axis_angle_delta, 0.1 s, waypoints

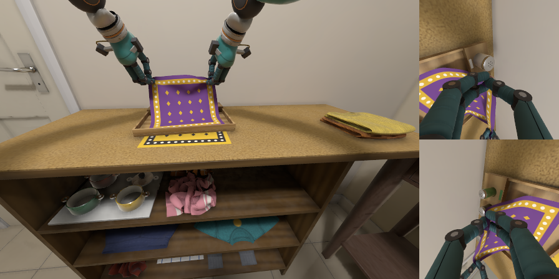R 732 -8 991, 60 32 -74, -69 -27 -67, 0, tips 0 -8 146, 12 2 148, -12 3 148. L 725 209 998, 67 -14 -73, 73 -6 68, 0, tips 0 1 142, 12 -8 144, -12 -6 146. Base. Head 0 29. Camera 198 0 1043, 88 0 -48, 0 -100 0

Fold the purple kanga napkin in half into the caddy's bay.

right position: -0.1 -0.1 0.1; rotation: -0.37 0.93 0.08 0.2; gripper: 0.0; thumb: 0.0 1.2 -0.5; index: 0.0 -0.9 -0.4; middle: 0.0 -0.9 -0.4
left position: -0.1 -0.1 -0.1; rotation: 0.78 0.62 0.11 0.3; thumb: 0.0 -0.2 -0.1; index: 0.0 0.0 0.0; middle: 0.0 0.6 -0.3
base: 0.0 0.0 0.0
head: 0.0 -0.1
